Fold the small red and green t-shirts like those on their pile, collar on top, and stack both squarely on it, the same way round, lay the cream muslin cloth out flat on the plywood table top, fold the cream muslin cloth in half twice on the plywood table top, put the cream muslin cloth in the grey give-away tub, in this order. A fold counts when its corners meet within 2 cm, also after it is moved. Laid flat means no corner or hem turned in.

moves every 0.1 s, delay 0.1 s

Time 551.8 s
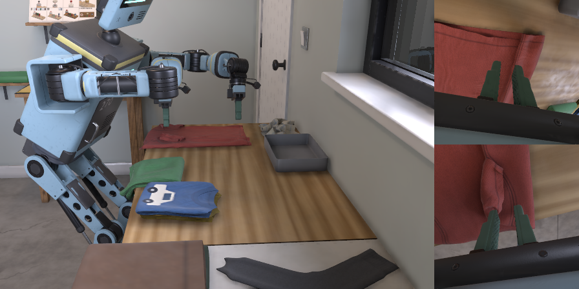C522 R451636642500599489506489401023e458577572 L522637661502593462506462408018e477591745

R501500493500501500500 L500499505502501500503
R503499487501502500500 L499499511503503500500
R505498483502503500500 L498498513503503500500e497493507
R505498483502503500500 L497498514503503500500
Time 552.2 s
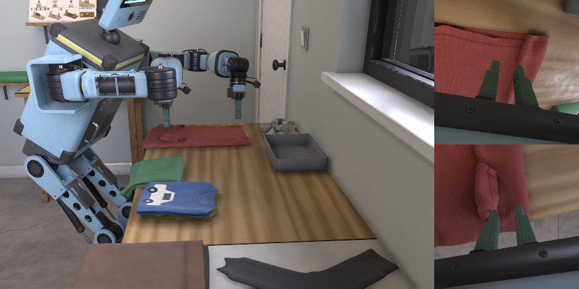C522 R452635638500600491503491400023e457577566 L522636665501594465503465406021e476589746

R506499482502503500500 L497497514504503499500
R507499482502503500500 L496498515504503499500
R509498481502504500500 L495498514504503499500
R510498481502504500503 L494498514505504500503
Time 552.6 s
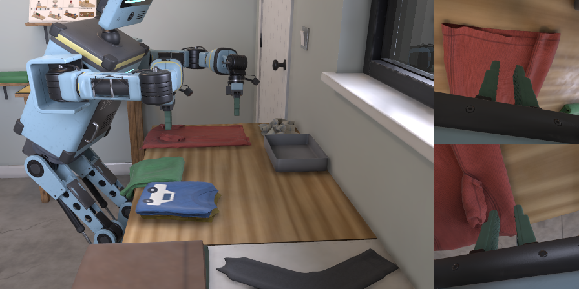C522 R455635630500600494498494400023e454577556 L520635671501596471498471404021e474588749

R511499482502504500500 L492498514505504500500
R513499482502504500500 L491498513505504499500
R514499483502504500500e491498481 L491499511505504499500
R515499485502504500500 L490499509505504499500
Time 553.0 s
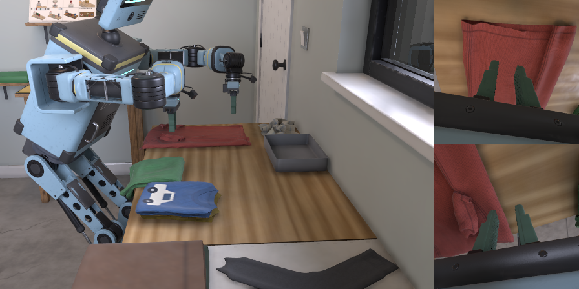C522 R461634622500600497492497400026e450577547 L517634677501598478492478403024e473586752

R517500486502504500500 L489499506505504499500
R519500487502505500500 L487500504505505499503
R522500487501505500500 L484500502504505500500
R524500487500506500503 L482500502504505500500
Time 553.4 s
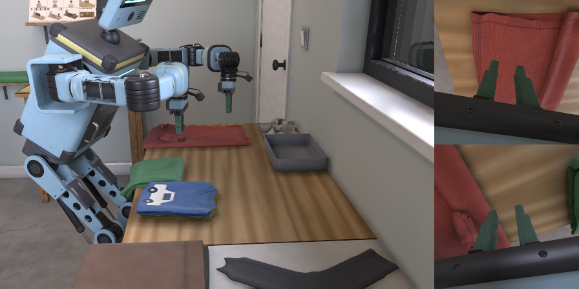C522 R469634616500600500486500401026e447578542 L511634679501599485485485402027e472585754

R527500487500506500500 L479500502503506500500
R529500488500506500500 L476500501503506500500
R531500490500506500500 L475500501504506500500
R532500491499505499500 L474500501504505499500
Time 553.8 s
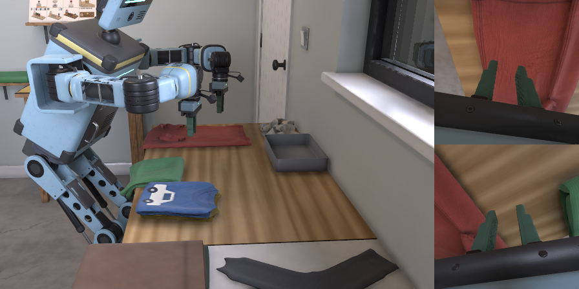C522 R481634610499600500476500403029e447579542 L501634679500599490477490403027e471585755

R532500492499505499500 L474500501503505500503e497496505
R531500494500505500500 L474500501503506500500e498495503
R529500496500505500500 L475500499503506500500
R528500498500505499500 L476501498503505500500
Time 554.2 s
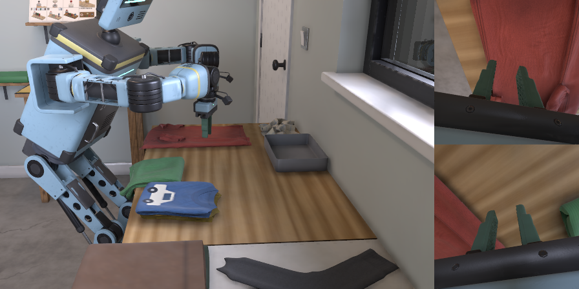C522 R495634607499600500469499405029e449579546 L490634679500600494469495405030e470583757

R527501500500505499500 L477501495502504500500
R527502502500504500503 L478502492501504500500
R526502503500504500500 L478502489501504500500
R524503504500504499500 L479503486501503501500
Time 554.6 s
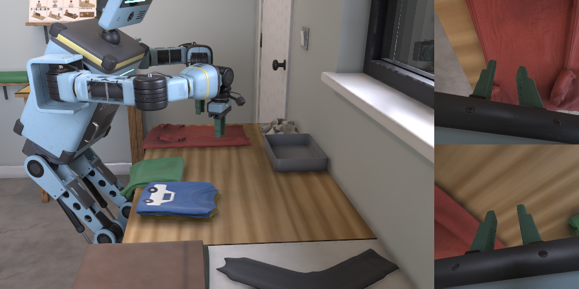C522 R506635608499600500463499407032e453580553 L480635676500600497463497407030e472584754

R523503505500503499500 L479504484501503501500
R523503505500503500500 L480504483501503500500
R522503506500503500500 L481504482501504500500
R520503507500503499500 L482504481501503500500
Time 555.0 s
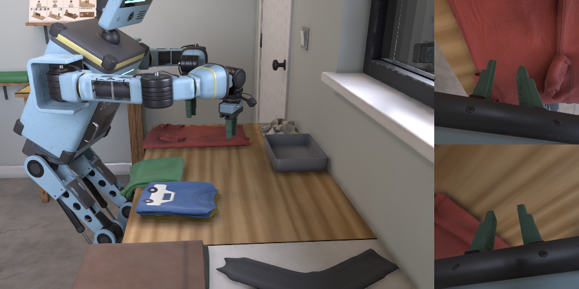C522 R516636610499600500459499409032e456580562 L471636669500600498458498409030e476585747

R519503507500503499500 L483504482501503500500e511499476
R518503507500503500500 L484503483501503500500
R517503507500502500500 L485503483501502500500
R515502507500502499500 L487503485501502500500
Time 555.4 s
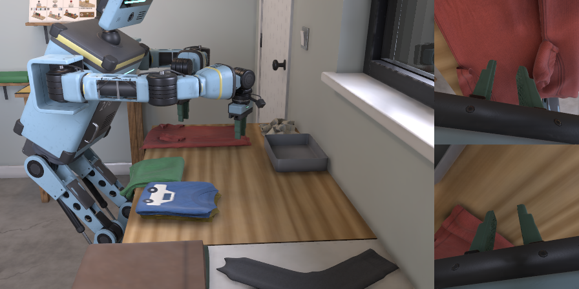C522 R524637613499600500455500411032e458581573 L464638661500600500455500411030e481585736

R509501504 L492502491
hold
hold
R500500500
hold
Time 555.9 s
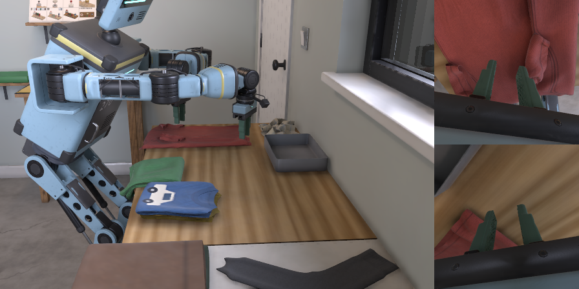C522 R526637614500600500454500411032e459582576 L462638659500600500454500411030e482586733

hold
B500499503
B500498513
B500496527
B500494541
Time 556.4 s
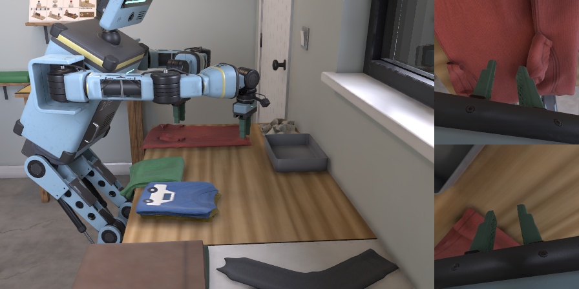C522 R527637619500600500457500410032e461582579 L461638661500600500457500410030e478586736

B501492553
B501490563
B501489570
B501489574
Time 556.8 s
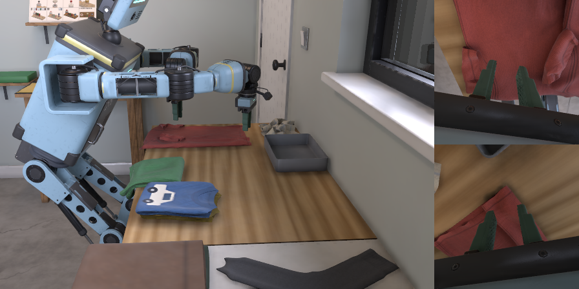C522 R530637644500600500475500403032e473582593 L457638673500600500475500403030e460586750

B501489574
B501489572
B501489567
B500491559
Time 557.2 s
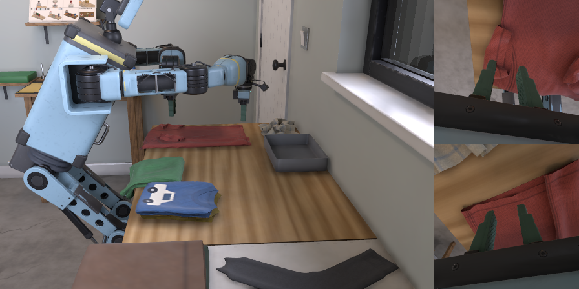C522 R527637673500600500496500400032e482582611 L450638687500600500496500400030e436586762

B500493550
B500494538
B500496524
hold
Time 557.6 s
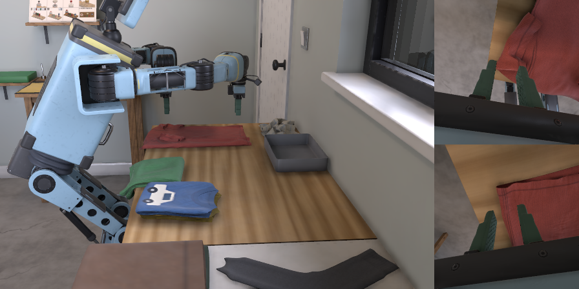C522 R523637689500600500508500400032e486582622 L444638693500600500508500400030e422586767

hold
hold
hold
hold
R501506499 L500506499
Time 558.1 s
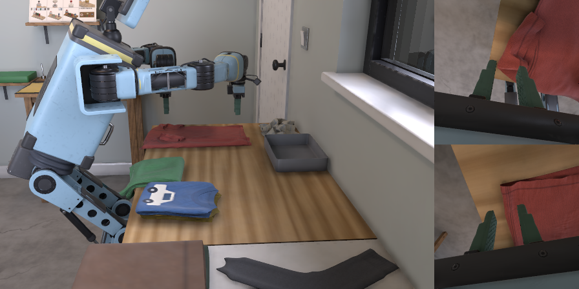C522 R523637689500600500508500400032e486582622 L444638693500600500508500400030e422586767

R501512499499501500500 L499512499499501500500
R502517499498501500500 L499517499498501500500
R501519499498501500500 L499519499498501499500
R501520499498501500500 L498520499498501499500
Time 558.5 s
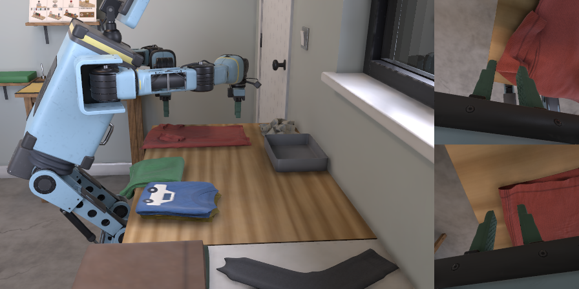C522 R524643689500600498507498400032e485585623 L444644693500600498507498400030e421590767

R502519499498501500500 L498519499498501500500
R502518499498501500500 L499518499498501500500
R501515499 L499515499
R500508499 L499508499499500499500
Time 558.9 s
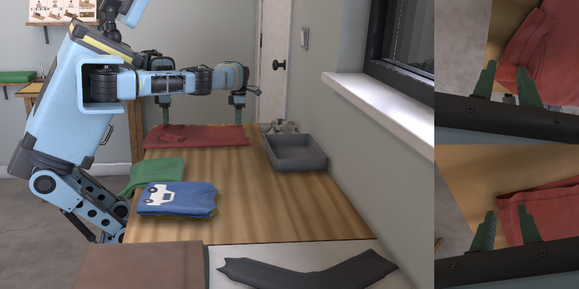C522 R524651688500600495505495400032e483589626 L443652692500600496505496400030e419595768

hold
L500500500
hold
hold
hold
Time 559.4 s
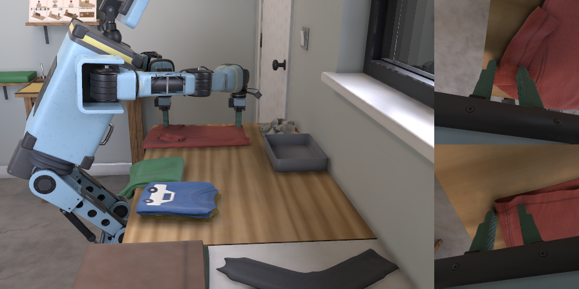C522 R524652688500600495505495400032e483589626 L443653692501600495505495400030e419596768

R500502500 L500502500
R500505500 L500504500
R500507500 L500506500
R500507500 L500507500
R500507500 L500507500
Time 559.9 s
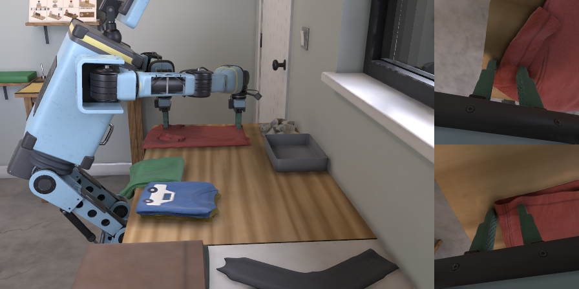C522 R524654688500600495505495400032e483590626 L443655692501600495505495400030e418597768

R500507500 L500505500
R500506500 L500504500500500501500
R500505500 L500503500
hold
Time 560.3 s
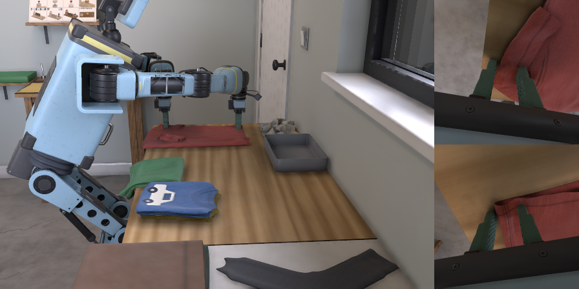C522 R524654688500600495505495400032e483590627 L443655692501600494505494400030e418597768

R500504500
R500504500500500500500 L500502500
hold
R500503499500500500496 L500503500501500501495
L500502499
